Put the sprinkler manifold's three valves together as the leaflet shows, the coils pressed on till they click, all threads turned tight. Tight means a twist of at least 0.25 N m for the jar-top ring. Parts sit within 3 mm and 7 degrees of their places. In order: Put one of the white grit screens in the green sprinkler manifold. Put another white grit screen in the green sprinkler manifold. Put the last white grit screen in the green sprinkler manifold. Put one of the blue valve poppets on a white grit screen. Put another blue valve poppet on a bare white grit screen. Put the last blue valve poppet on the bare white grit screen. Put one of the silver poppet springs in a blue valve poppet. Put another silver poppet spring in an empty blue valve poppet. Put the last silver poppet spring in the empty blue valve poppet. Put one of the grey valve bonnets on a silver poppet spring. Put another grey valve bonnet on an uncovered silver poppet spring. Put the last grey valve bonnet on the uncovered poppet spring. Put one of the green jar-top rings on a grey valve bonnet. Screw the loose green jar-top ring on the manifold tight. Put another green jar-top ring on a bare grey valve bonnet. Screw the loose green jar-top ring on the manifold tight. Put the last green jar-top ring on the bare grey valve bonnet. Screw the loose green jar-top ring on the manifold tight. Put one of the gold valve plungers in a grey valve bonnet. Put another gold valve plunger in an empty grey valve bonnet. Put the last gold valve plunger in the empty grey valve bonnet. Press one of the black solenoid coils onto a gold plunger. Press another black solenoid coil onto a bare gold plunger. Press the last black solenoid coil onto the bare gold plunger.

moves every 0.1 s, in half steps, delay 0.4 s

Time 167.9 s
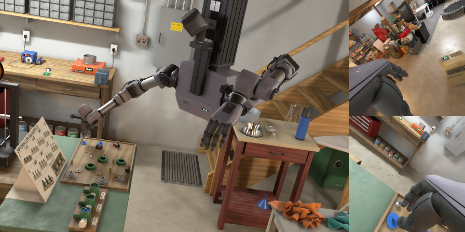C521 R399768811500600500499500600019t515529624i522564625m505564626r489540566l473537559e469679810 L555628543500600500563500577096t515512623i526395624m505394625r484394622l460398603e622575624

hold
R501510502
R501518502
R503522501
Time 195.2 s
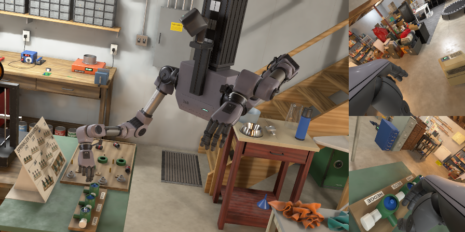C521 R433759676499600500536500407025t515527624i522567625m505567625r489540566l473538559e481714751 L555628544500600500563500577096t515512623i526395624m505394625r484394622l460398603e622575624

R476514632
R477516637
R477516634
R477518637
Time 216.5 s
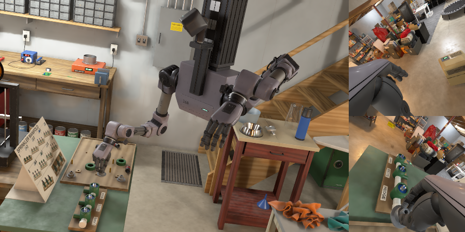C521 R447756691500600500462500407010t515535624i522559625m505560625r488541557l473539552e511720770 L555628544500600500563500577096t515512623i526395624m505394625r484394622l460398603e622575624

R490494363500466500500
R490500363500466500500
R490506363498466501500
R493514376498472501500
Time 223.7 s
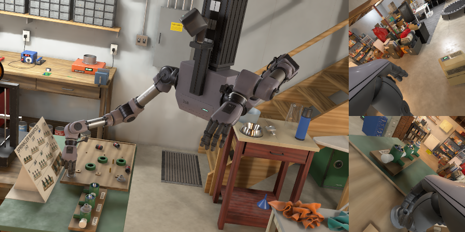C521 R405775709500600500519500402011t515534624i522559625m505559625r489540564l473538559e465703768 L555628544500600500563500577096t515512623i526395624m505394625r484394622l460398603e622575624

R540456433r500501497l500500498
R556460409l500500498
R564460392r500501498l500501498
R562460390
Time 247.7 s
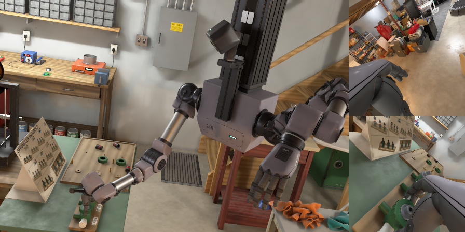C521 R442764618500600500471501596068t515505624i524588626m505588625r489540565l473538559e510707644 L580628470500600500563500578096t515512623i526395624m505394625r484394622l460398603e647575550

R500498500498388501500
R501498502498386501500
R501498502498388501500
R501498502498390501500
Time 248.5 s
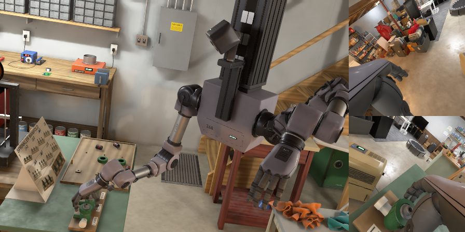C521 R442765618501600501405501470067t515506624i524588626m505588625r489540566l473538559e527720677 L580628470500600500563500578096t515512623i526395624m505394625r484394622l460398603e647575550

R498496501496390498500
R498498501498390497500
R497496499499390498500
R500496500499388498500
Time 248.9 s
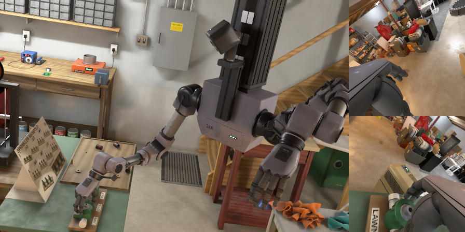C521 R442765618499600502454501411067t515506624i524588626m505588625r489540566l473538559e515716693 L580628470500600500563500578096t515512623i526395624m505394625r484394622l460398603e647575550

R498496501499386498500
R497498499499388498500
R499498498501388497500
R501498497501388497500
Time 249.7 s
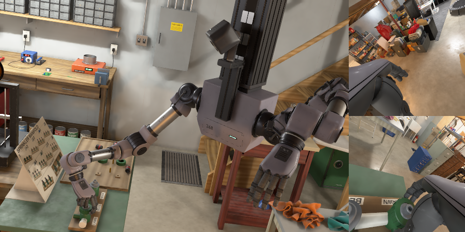C521 R442765619499600499588500453067t515506624i524588626m505588625r489540566l473538559e488702669 L580628470500600500563500578096t515512623i526395624m505394625r484394622l460398603e647575550

R500496500504426500500t500511500i499490500m500490500
Rt500509500i499494500m500495500
Rt500499500i500499500m500499500
Rt501508499i500497499m500496499r500500499
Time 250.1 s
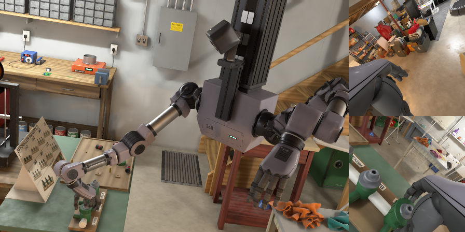C521 R442765619500600498598501519064t515507624i524587626m505586625r489540566l473538559e485690644 L580628470500600500563500578096t515512623i526395624m505394625r484394622l460398603e647575550

R500500500500504500500t502518497i499491499m500491498r500500497l500500498
R500500500500540500500t502527495i499487499m500487497
R501502502500584500500t502525495r500500497l500500497
R499502503500612500500t502527494i499486498m500485496r500500497
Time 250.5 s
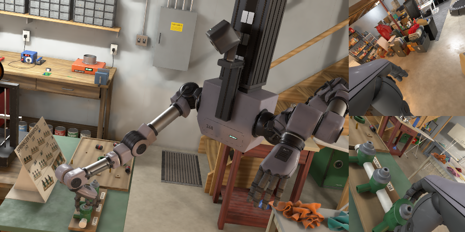C521 R442764618500600500587500549054t515512625i524581626m505581626r489540566l473538559e486686637 L580628470500600500563500578096t515512623i526395624m505394625r484394622l460398603e647575550

R501502502500618500500t503526495l500500498
R501502502499618498500r500500497l500500498
R501502502497616499500
R500502500497618499500r500501497l500501498
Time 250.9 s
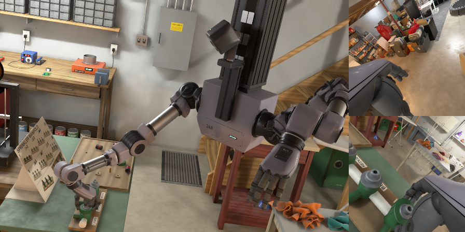C521 R442764619500600500599500514050t514515624i523580626m505581625r489540562l473538556e485689642 L580628470500600500563500578096t515512623i526395624m505394625r484394622l460398603e647575550

R503502501497620499500
R502502499497620499500
R502502499498618501500m500486497r500501499l500501498
R502502499498616501500
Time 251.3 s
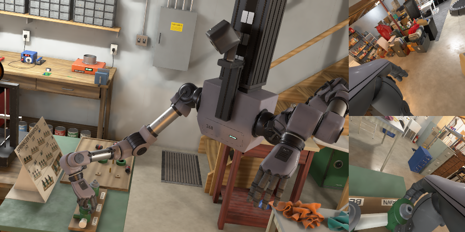C521 R442765619500600501577501437050t515515624i523580625m505580625r489540559l473538554e488702668 L580628470500600500563500578096t515512623i526395624m505394625r484394622l460398603e647575550

R502502499497616502500
R502502499498618501500t503527494r500501499l500501499
R501502497499620503500
R501502497499618503500
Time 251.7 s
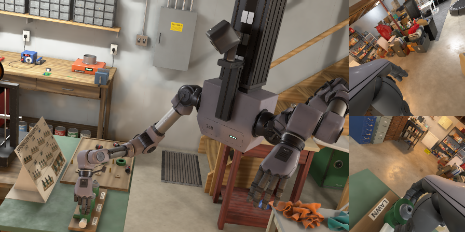C521 R442765619501600502504502400050t515514624i523579625m505580625r488541557l472539552e499709691 L580628470500600500563500578096t515512623i526395624m505394625r484394622l460398603e647575550

R501502497501618502500
R501502497501618502500
R500502496501618502500
R498502497503618501500
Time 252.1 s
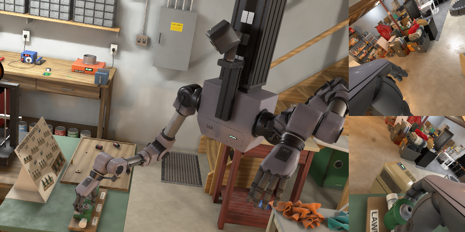C521 R442765618501600500430501429050t515514624i523579625m505579625r488542556l472540551e516717692 L580628470500600500563500578096t515512623i526395624m505394625r484394622l460398603e647575550

R498502497503620501500
R499502498503618501500
R499502498503620501500
R499502498502618499500
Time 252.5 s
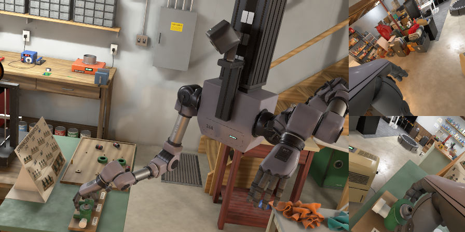C521 R442765618501600499400501504050t514514624i523579625m505579625r488542556l472540551e528720675 L580628470500600500563500578096t515512623i526395624m505394625r484394622l460398603e647575550

R499502498502616499500
R499502498502618499500
R499502498502620499500t504523496i499490499m500489498
R500502500501620497500t502508499i500496499m500495499
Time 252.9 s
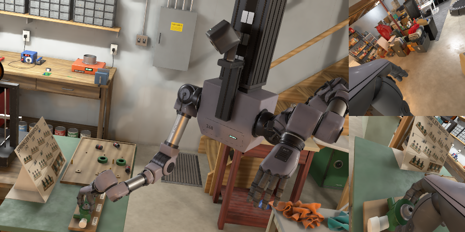C521 R442765618500600499436501577050t514514624i523579625m505579625r488542556l472540551e522716655 L580628470500600500563500578096t515512623i526395624m505394625r484394622l460398603e647575550

R500502500501612497500t500499500i500499500m500499500
R500500500501576497500i500499500m500499500
Rt500499500i500500501m500499500
Rt501499500i500501500m500500499
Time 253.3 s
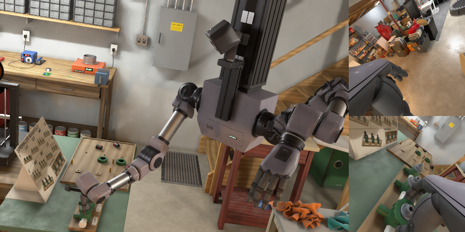C521 R442765618499600500514500599050t513514624i523580625m505580625r488542556l472540551e506703641 L580628470500600500563500578096t515512623i526395624m505394625r484394622l460398603e647575550

R502502499500500500500t501497500i500502500m500502500
Rt501493500i501506500m500506500r500499502l500499502
R500500500t501493500i501508500m500508500r500499505l501498505
Rt501496500i500505500m500505500r500499505l501497506
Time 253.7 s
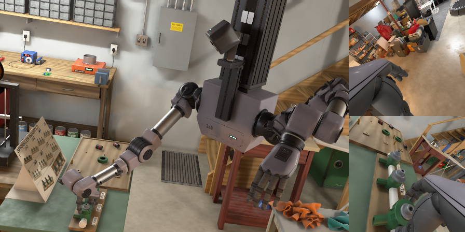C521 R442765619500600500554500584054t513512624i524581626m505582625r488542556l472540551e494692635 L580628470500600500563500578096t515512623i526395624m505394625r484394622l460398603e647575550

Ri500501500m500501500r500499506l500498505
Rr500499505l500500504
R499500503r500499504
Rm500499500
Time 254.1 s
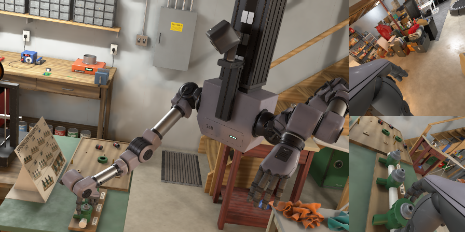C521 R442765618500600500555500584067t514506624i524588626m505589625r488541559l473539554e494692635 L580628470500600500563500578096t515512623i526395624m505394625r484394622l460398603e647575550

Rr500500501l500500501
Rr500500501
hold
R500500500500482500500
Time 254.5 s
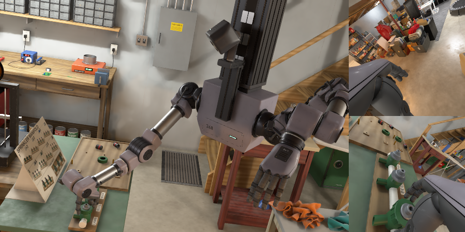C521 R442765619500600500555500584068t515505624i524588626m505589625r489540565l473538559e494692635 L580628470500600500563500578096t515512623i526395624m505394625r484394622l460398603e647575550

R499500498500446500500
R501502497500416500500
R503500498500402500500
R502500499500400500500
R502500499498400501500
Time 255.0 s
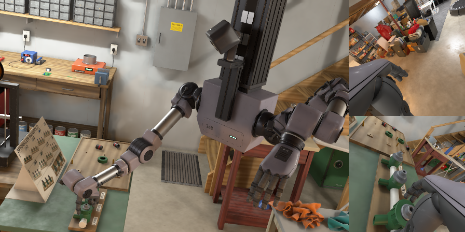C521 R441765619500600500547500588067t515505624i524588626m505588625r489540566l473538560e495693636 L580628470500600500563500578096t515512623i526395624m505394625r484394622l460398603e647575550

R500500500499402503500
R503500501499402503500
R502500499501400502500t500505500i500498500m500497500
R502498499500400500500t500508500i499494500m500493500
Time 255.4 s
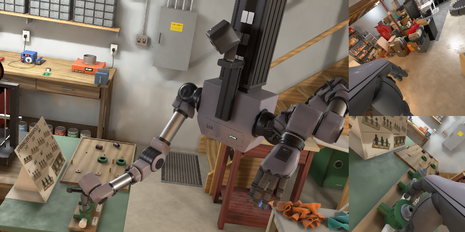C521 R442765618501600500482500598067t515505624i524588626m505588625r489540566l473538560e508705642 L580628470500600500563500578096t515512623i526395624m505394625r484394622l460398603e647575550

R500498500498418501500t500511500i499491500m500490500
R500498500499454503500t500505500i499490500m500489500
R499500498499486503500t500499500i500495500m500495500
R499500498498498501500t499503500i500499499m500498499
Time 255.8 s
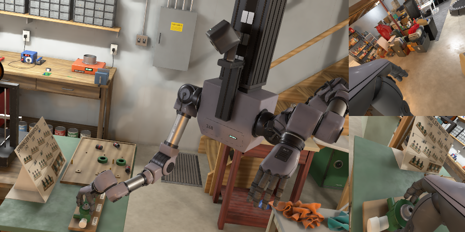C521 R442765618501600501423500564064t515508624i524587626m505586625r489540566l473538560e521715655 L580628470500600500563500578096t515512623i526395624m505394625r484394622l460398603e647575550

R500500500t500515499i500495499m500494498r500500498l500500498
Rt501525496i499491498m500490497r500500497
R500500500500518500500t502528495i499488499m500487497l500500497
R498502501500556500500t502528495i499487499m500486497r500500497
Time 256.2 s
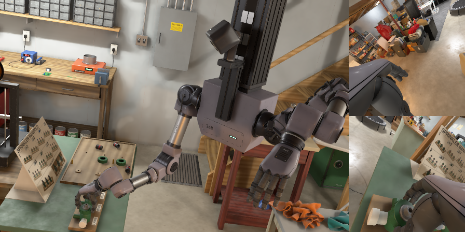C521 R442765618500600501408500539053t515510624i523579626m505579626r489540566l473538560e526719663 L580628470500600500563500578096t515512623i526395624m505394625r484394622l460398603e647575550

R497502499500586500500t502527495r500500497l500500498
R498502501500598500500i499487498l500500498
R500504500502600499500i499488498r500500497l500500498
R500504500502600499500
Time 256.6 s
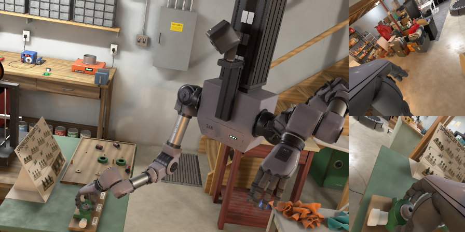C521 R442765618500600500412500547050t515514624i523579625m505579625r489540563l473538557e526718662 L580628470500600500563500578096t515512623i526395624m505394625r484394622l460398603e647575550

R500504500501602497500t504528494r500501497l500501498
R500504500499602498500
R500502500499600498500t503515498i499493499m500492498r500500499l500500499
R500502500500600500500t500501500i500499500m500499500r500499501l500499501
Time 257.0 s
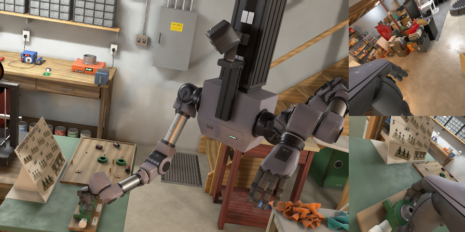C521 R442765618500600500462500592050t513513624i523578625m505579625r489540560l473538555e516712649 L580628470500600500563500578096t515512623i526395624m505394625r484394622l460398603e647575550

R500502500501582497500t500499500i500499500m500499500
R500502500499546498500t500498500i500499500m500499500
Ri500501500m500499500r500500501
Rt500499500m500500499
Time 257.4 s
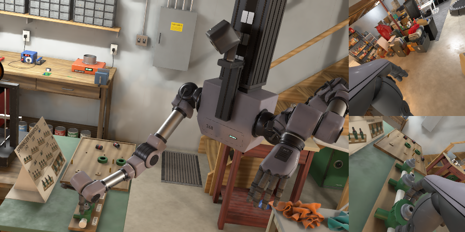C521 R442765619499600500532500595051t513514624i523579625m505580625r488541557l473538553e501700638 L580628470500600500563500578096t515512623i526395624m505394625r484394622l460398603e647575550

Rt500495500i500504500m500504500
Rt501493500i501509500m500508500r500500503l500500503
Rt502495500i501508500r500500505l500500504
Ri500504500m500503500r500500505l500500504
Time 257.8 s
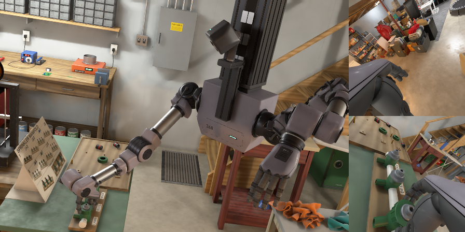C521 R442765619500600500558500582054t513511624i523580625m505581626r489540559l473538554e493692635 L580628470500600500563500578096t515512623i526395624m505394625r484394622l460398603e647575550

R500500500500490500500r500500504
R500500500500454500500i500499500m500499500
R500500500500416500500l500500501
R503502501500396500500
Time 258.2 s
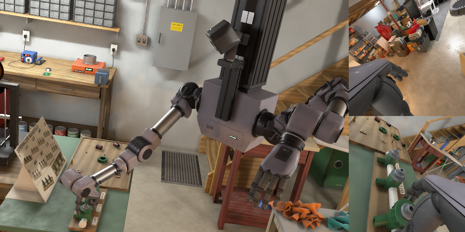C521 R442765619500600500558500582068t514506624i524589626m505589625r489540563l473538557e493691635 L580628470500600500563500578096t515512623i526395624m505394625r484394622l460398603e647575550

R502500499501392502500
R502500499501392502500
R503500501501390502500t500503500i500498500m500498500
R501500502501390502500t500507500i500495500m500494500
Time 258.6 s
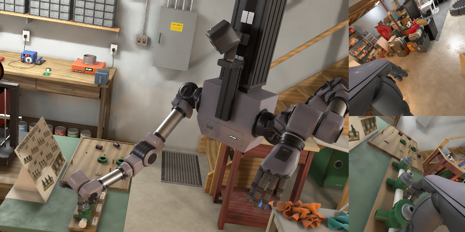C521 R441765618500600499522501598068t515505624i524588626m505588625r489540566l473538559e499697637 L580628470500600500563500578096t515512623i526395624m505394625r484394622l460398603e647575550

R501498502501402502500t500510500i499492500m500491500
R500498500499438503500t500511500i499490500m500490500
R500498500t500499500i500495500m500495500
Rt500499500i500499500m500499500
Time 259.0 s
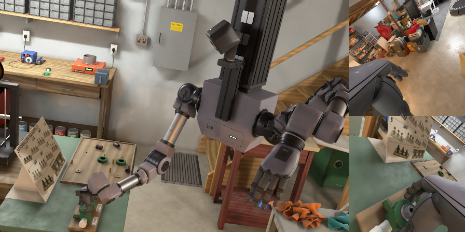C521 R442765618501600500448500586065t515507624i524587626m505587625r489540566l473538559e515711648 L580628470500600500563500578096t515512623i526395624m505394625r484394622l460398603e647575550

Rt500511499i500496499m500495498r500500499l500500499
R500500500500510500500t501523497i499492499m500491497r500500497l500500497
R500502500500546500500t501529495i499488498m500488497
R498502501500584500500t501527495r500500497
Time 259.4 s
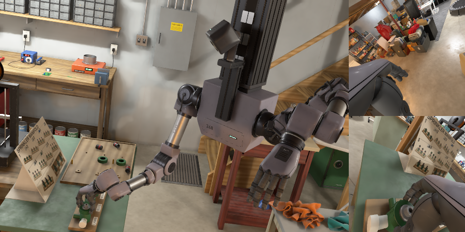C521 R442765618500600500421500561054t515510624i523579626m505580626r489540566l473538559e523717657 L580628470500600500563500578096t515512623i526395624m505394625r484394622l460398603e647575550

R498502501500604500500t502528495i499487498m500486497r500500497l500500498
R498502501501606497500l500500498
R499502503501608497500t504527495r500500497l500500498
R499502503499608498500t503519497i499491499m500490498
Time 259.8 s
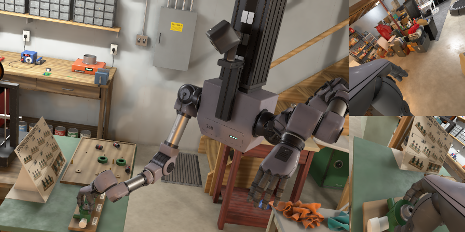C521 R442765618500600500436500577050t515513624i523578625m505579625r489540563l473538557e521715655 L580628470500600500563500578096t515512623i526395624m505394625r484394622l460398603e647575550

R500502500500606500500t501506500i500497500m500497500r500500501l500500501
R500502500501600497500t500499500i500501500m500501500
R500502500499562498500
R500502500499526498500t501499500
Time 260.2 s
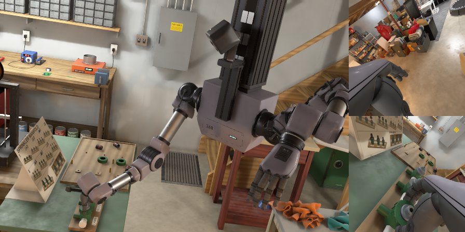C521 R441765619499600500505500600050t513513624i523578625m505579625r489540559l473538555e507705642 L580628470500600500563500578096t515512623i526395624m505394625r484394622l460398603e647575550

Rt501499500i500501500m500499500
Rt500497500i500503500m500503500
Rt500494500i501507500m500507500r500500502l500500501
Rt501495500i501507500m500507500r500500503l500500503
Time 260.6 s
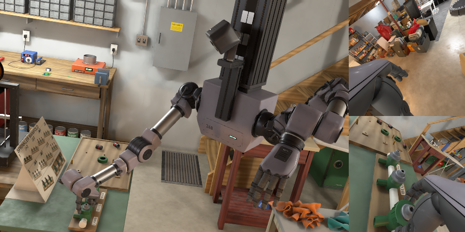C521 R441765619499600500557500582054t513512624i524580625m505582625r489540561l473538556e493692635 L580628470500600500563500578096t515512623i526395624m505394625r484394622l460398603e647575550

Ri500504500m500504500r500500504
Rl500500502
R500500500500468500500r500500502l500500501
R499500498498422501500l500500501
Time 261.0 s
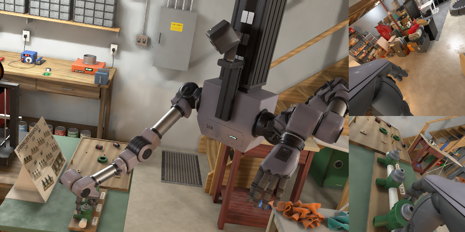C521 R442765619500600500557500582060t513508624i524583625m505584625r489540561l473538556e493691635 L580628470500600500563500578096t515512623i526395624m505394625r484394622l460398603e647575550

R503502498500392500500
R503502498500382500500
R502500499501384502500
R503502501499384503500
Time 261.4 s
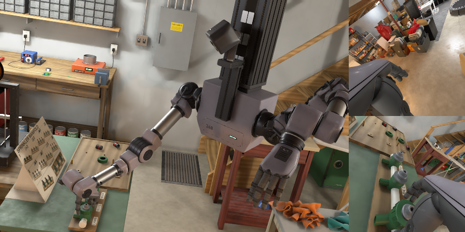C521 R441765619500600500545500589067t515506624i524588625m505588625r489540565l473538559e494692636 L580628470500600500563500578096t515512623i526395624m505394625r484394622l460398603e647575550

R503502501499382503500
R501500502499380503500
R503498501499380503500
R503498501499384503500
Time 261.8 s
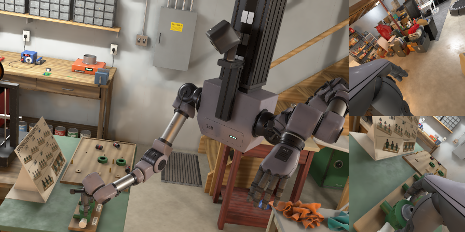C521 R441765618501600500465501594067t515505624i524588625m505588625r489540566l473538559e511708644 L580628470500600500563500578096t515512623i526395624m505394625r484394622l460398603e647575550

R501500502499382503500
R501500502498382501500
R501498502498382501500
R500496500498384501500
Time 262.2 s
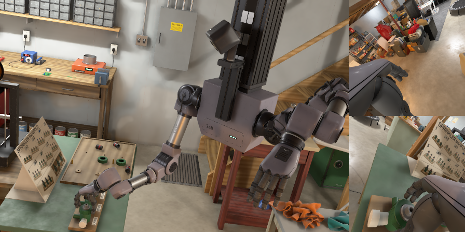C521 R442765618501600500407501538067t515505624i524588625m505588625r489540566l473538559e525718661 L580628470500600500563500578096t515512623i526395624m505394625r484394622l460398603e647575550

R499498503497380499500
R498498501497384499500
R498496501497382499500
R500498500496382498500
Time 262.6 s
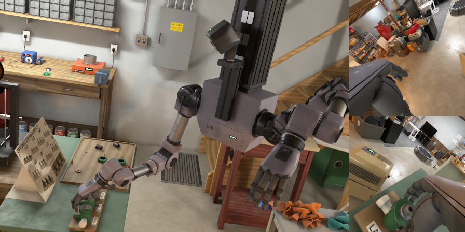C521 R442766618500600501410501457067t515505624i524588625m505588625r489540566l473538559e526720680 L580628470500600500563500578096t515512623i526395624m505394625r484394622l460398603e647575550

R498496501496382498500
R498496501498382497500
R499496498499382498500
R499496498499380498500
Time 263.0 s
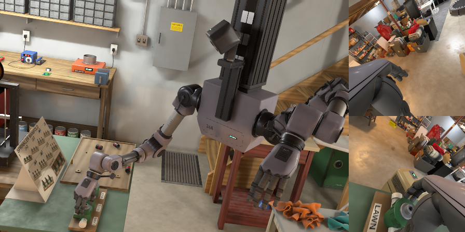C521 R442766619499600502471501404067t515505624i524588625m505588625r489540566l473538559e511714694 L580628470500600500563500578096t515512623i526395624m505394625r484394622l460398603e647575550

R499498498499382498500
R497498499501382497500
R499498498502382499500
R502496496502380499500t500501500i500499500m500499500
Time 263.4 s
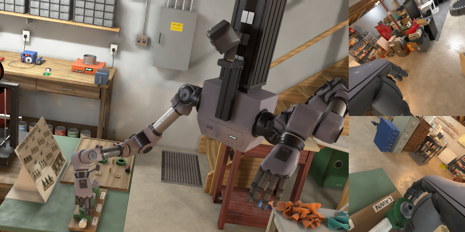C521 R442765619499600500551501414067t515505624i524588625m505588625r489540566l473538559e494707686 L580628470500600500563500578096t515512623i526395624m505394625r484394622l460398603e647575550

R503496498503380501500t500505500i500495500m500496500
R503496498503384501500t500508500i499492500m500492500
R502498499504416500500t500510500i499490500m500490500
R502498499504460500500t500510500i500495500m500493500
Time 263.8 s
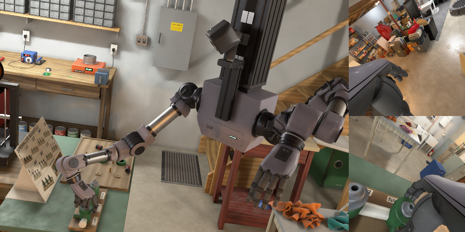C521 R441766619499600499598501480067t515505624i524588625m505588625r489540566l473538559e485697659 L580628470500600500563500578096t515512623i526395624m505394625r484394622l460398603e647575550

Rt500499500i500501500m500502500
Rt501506500i500496500m500496499
Rt502516498i499491499m500491498r500500497l500500498
R500500500500532500500t502526495i499486498m500485496
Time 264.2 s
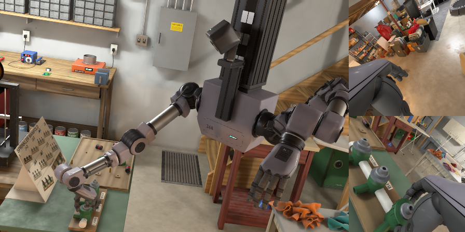C521 R442765619501600499589500545053t515513624i524581625m505581626r489540566l473538559e485685637 L580628470500600500563500578096t515512623i526395624m505394625r484394622l460398603e647575550

R498502501500578500500r500500497l500500497
R498502501500608500500t502526495i499485498m500485497r500500497
R500502500500616500500l500500498
R500502500498618501500r500500497l500500498
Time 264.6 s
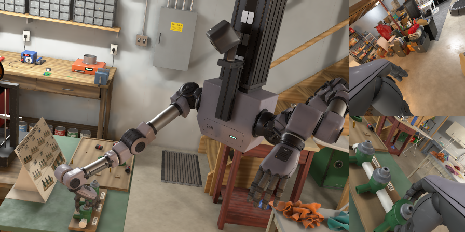C521 R442765619500600500589500546051t515514624i523580625m505581625r489540564l473538558e485684636 L580628470500600500563500578096t515512623i526395624m505394625r484394622l460398603e647575550

R500502500498618501500r500501497l500500498
R500502500497620499500
R500502500497618499500r500501498l500501498
R499502498497618502500
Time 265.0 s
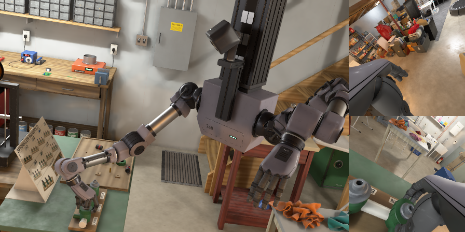C521 R442765619500600501597501474050t515516624i524580625m505581625r489540561l473538556e485694653 L580628470500600500563500578096t515512623i526395624m505394625r484394622l460398603e647575550

R499502498497618502500t501525495r500501498l500501498
R499502498498616501500
R499502498498620501500
R497502499499616503500t500526494i499486498r500501499l500501499
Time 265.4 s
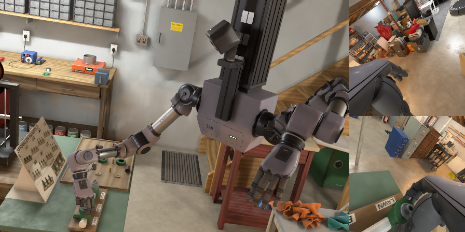C521 R442766619501600502545501411050t516515625i523580625m505581625r488541558l473538553e492706681 L580628470500600500563500578096t515512623i526395624m505394625r484394622l460398603e647575550

R497502499499618503500
R497502499501618502500
R497502499501618502500
R497502499502620503500
